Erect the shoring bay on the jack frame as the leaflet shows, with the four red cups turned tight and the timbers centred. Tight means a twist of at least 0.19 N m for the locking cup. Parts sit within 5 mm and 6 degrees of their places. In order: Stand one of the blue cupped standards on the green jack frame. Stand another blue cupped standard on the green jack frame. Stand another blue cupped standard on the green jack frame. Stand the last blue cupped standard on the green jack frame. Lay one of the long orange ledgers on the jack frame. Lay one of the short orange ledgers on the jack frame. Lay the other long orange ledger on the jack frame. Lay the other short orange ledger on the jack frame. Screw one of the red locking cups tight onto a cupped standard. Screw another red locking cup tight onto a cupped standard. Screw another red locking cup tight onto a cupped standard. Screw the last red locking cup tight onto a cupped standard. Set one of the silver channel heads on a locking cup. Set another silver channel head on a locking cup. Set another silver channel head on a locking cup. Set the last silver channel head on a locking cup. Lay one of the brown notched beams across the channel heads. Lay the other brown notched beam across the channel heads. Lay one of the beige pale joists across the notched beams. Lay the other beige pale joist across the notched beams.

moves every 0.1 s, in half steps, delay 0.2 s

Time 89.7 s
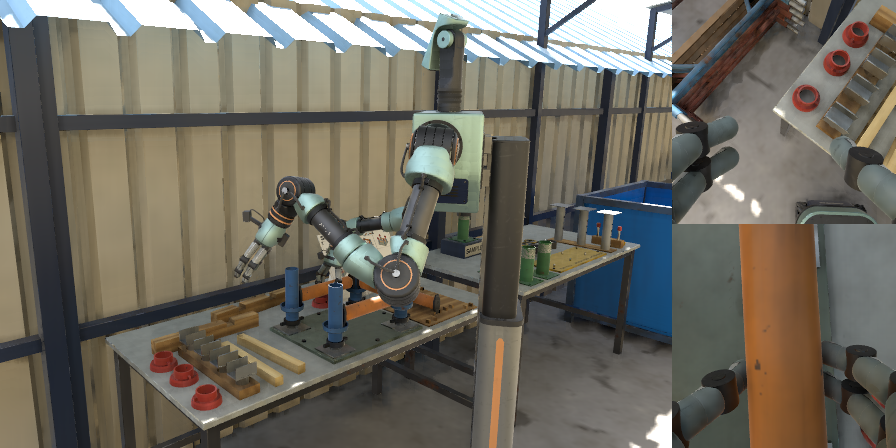C513 R491680758474594478435499576040t500472645i512529647m488528647e571599732 L446607580449585513524500597062t500540645i512461646m488461646e532598534

Rt500497500i500503500m500503500
R502496499t500496500i500503500m500503500
R502492499t500491500i500508499m500509499
R502472499i500506500m500507500
R506450500500498500500i500503500
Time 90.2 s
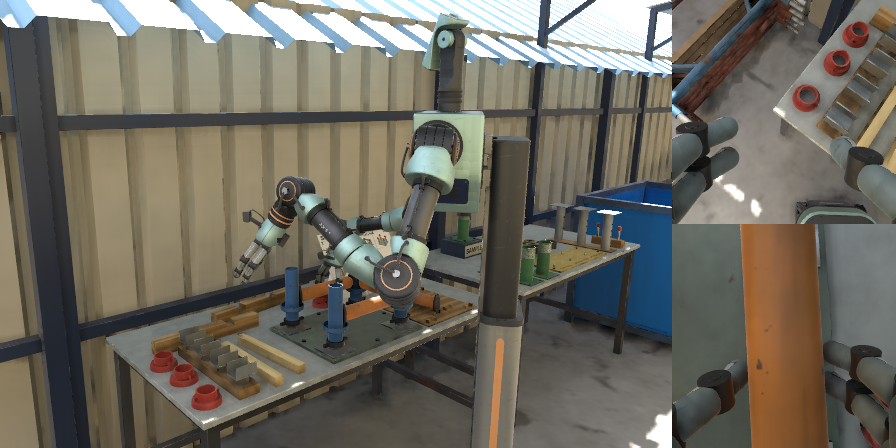C513 R491680758474594478435499576047t500468645i512533647m488532647e571599732 L446607580449585513524500597062t500540645i512461646m488461646e532598534

R516436500500490500500t500498500m500501500
R536434504502480499500
R573442508505460497500
R609458511505442495500t500501501m500499500
R625476512506432493500t500504500i500497500m500497500
